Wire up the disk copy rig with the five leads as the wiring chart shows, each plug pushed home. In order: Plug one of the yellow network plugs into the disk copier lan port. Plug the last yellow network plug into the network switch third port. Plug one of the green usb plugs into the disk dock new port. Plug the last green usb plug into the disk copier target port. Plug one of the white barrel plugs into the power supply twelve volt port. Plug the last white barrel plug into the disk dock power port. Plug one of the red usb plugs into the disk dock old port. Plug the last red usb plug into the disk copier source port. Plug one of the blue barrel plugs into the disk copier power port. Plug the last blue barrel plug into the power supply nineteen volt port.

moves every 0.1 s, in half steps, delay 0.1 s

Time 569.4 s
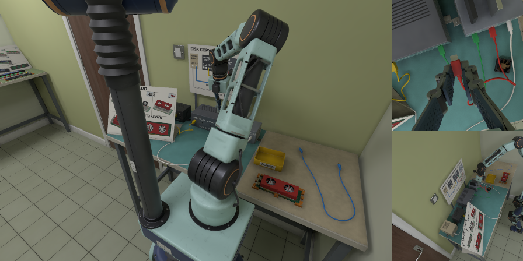C535 R525622475510598515582500443015e540523383

R420518544502494500500
R440530537502496500500
R461540530504496500500
R479552521e498528532
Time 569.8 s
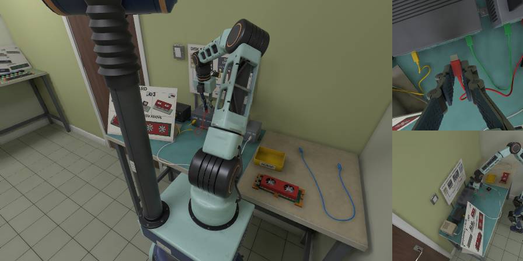C535 R510627484510598516585500447015e533529395

R493562516502498500500e507530530
R501570512
R506570510
R506568508
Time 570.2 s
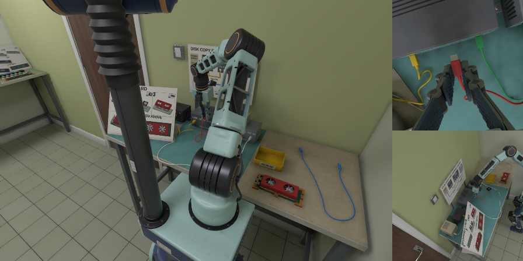C535 R509641488510598517585500448015e533535402

R506562510
R506554508500498500500
R506542506
R504530504
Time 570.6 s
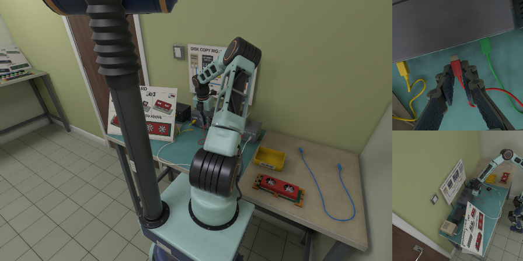C535 R510654490510598516586500448015e533541407

R502520502
hold
R500502500
hold
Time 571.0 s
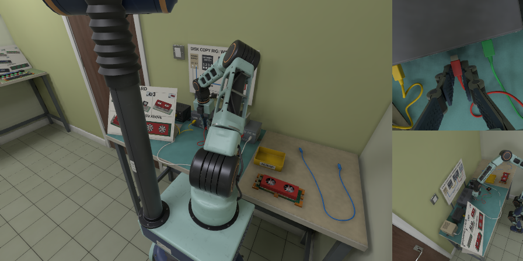C535 R510658490510598517586500448015e533544409

hold
R502498502
R506498504
R508498506
R510498508502500500500
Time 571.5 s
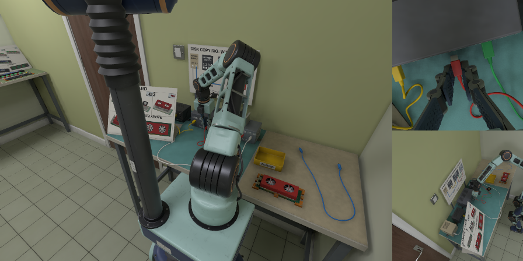C535 R511657491510598517586500448015e534544409

R510498510
R510498510
R508498510
R508498510e510508502
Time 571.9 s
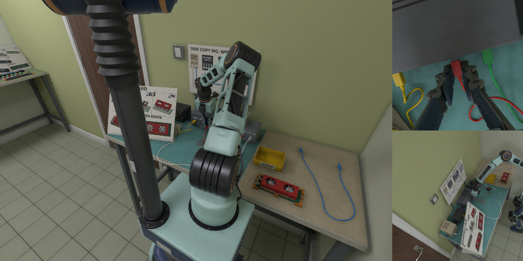C535 R512657492510598517586501448015e534545410

Re508506502
R506498508502500500500
hold
hold
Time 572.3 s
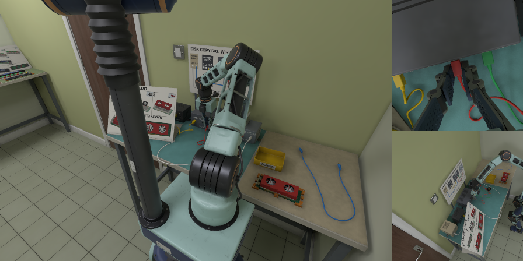C535 R513657493509598516586501448015e536546410

R507498514
R511498521
R513498523
hold
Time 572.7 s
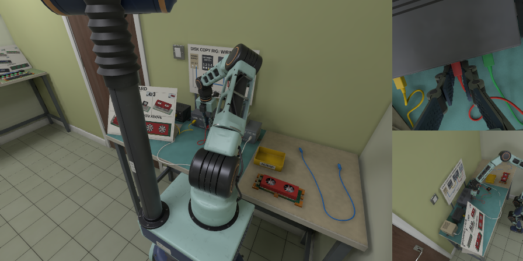C535 R513657494509598516586501448015e536547411

R504500504
R498500496
R496500494
hold
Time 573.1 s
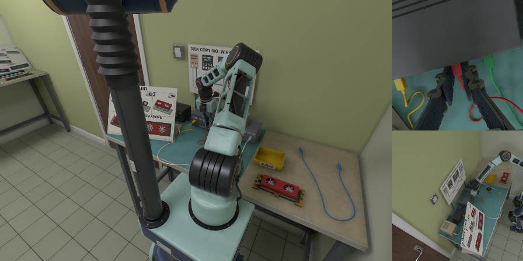C535 R513657494509598518586501448015e536546410

R498498496
hold
R498498496500500500513
R500498500
R502498502
R502500504
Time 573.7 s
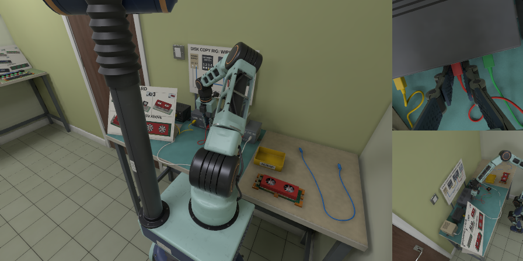C535 R513657493510598518586501449022e536546410

R500498502
R496482498
R496464494
R496462494
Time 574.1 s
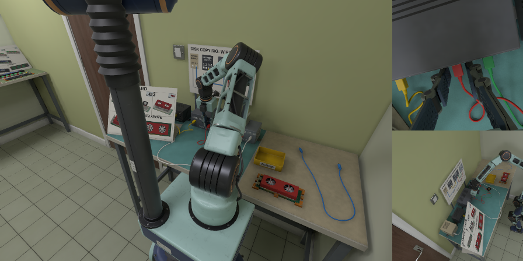C535 R513655494510598518586501448028e535545409

R498466496
R498454496500500500500
R500438494
R510426490500498500500e509472470
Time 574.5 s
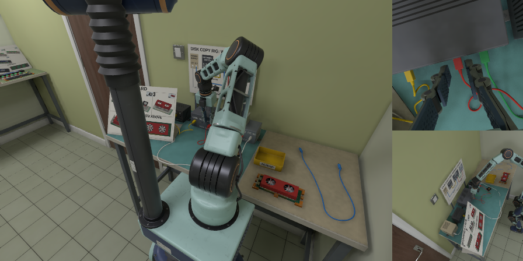C535 R513647493510598518586501449028e535540406

R525426485498496500492
R545434478496494502500
R561448475496492502500
R586470470496492502500
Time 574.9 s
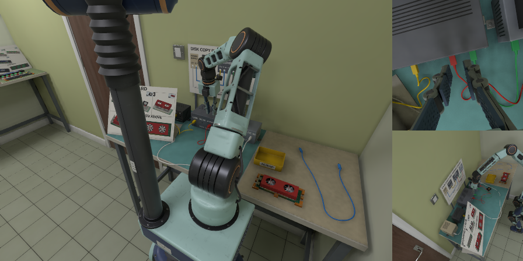C535 R518631490509598518587501451020e538534398

R600488467494490502500
R612496465494490500500e556502465
R616500463494490500500
R616502463494488502500
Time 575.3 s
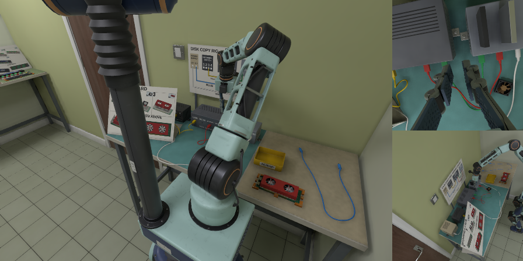C535 R538627483507599515590500457020e548531389

R618500464494488502500
R618500464494490500500
R616500463494490500500e547520474
R614502463494488500500e549526476
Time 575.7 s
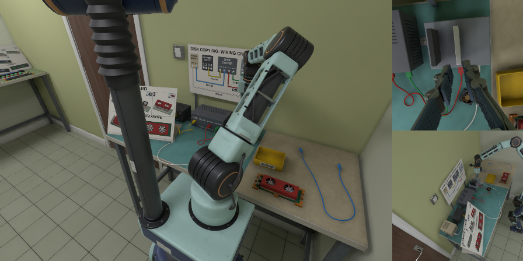C535 R564627475504599512594500465020e558533382

R618502464494490500500e545528480
R618500464494490502500
R618500462494488502500
R616502461494488500500
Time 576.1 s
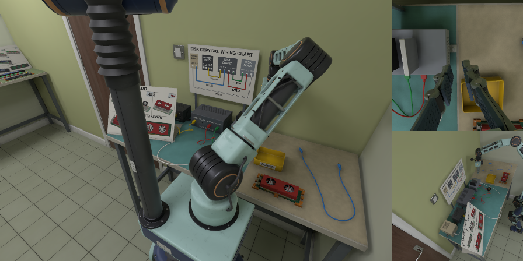C535 R589627467502600508596500473020e568539377

R616502463494490500500
R612504465494490500500
R604508467496490500500e532550508
R590518470496492498500e530550509
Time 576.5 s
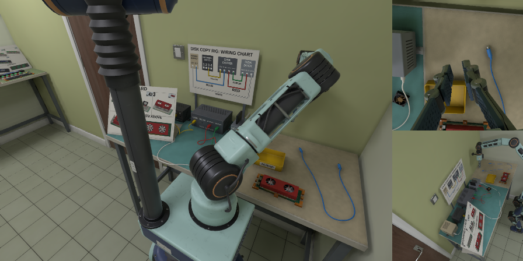C535 R613627459500600504598501482020e576548377

R571530477496494498500
R549542486496494498500
R530552491
R516560497
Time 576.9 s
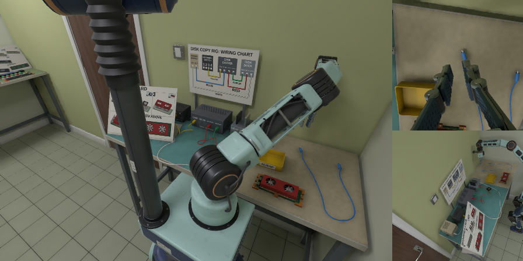C535 R629633454500600501599501487020e581559380

R506562500500498500500
R500556500
R500544500
R498530500
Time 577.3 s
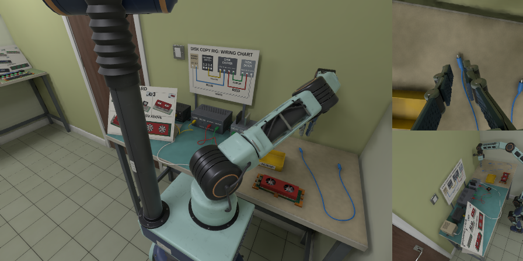C535 R631646453499600500599501489020e583564380

R500520500
hold
R500502500
hold
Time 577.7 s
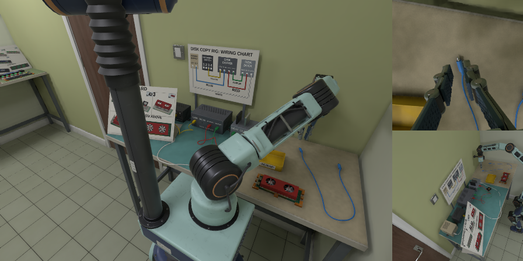C535 R631651453500600501599500489020e584566380

hold
R500508498
R500518492
R499534486500498500500
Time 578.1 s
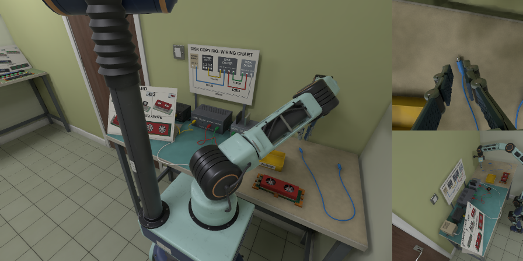C535 R631652453500600501599500489020e584566380

R499544482500496498500
R499548482e515512483
R499546482498498500500
R499540488
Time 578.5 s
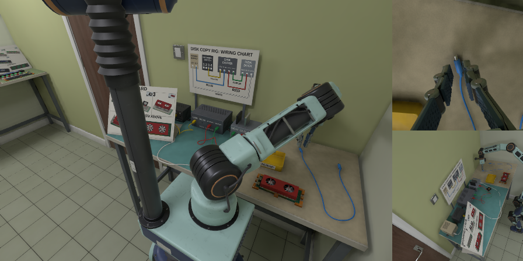C535 R631661449500600500600500490020e586567377

R498532494500498500500
R500520498
R500512498
R500506500
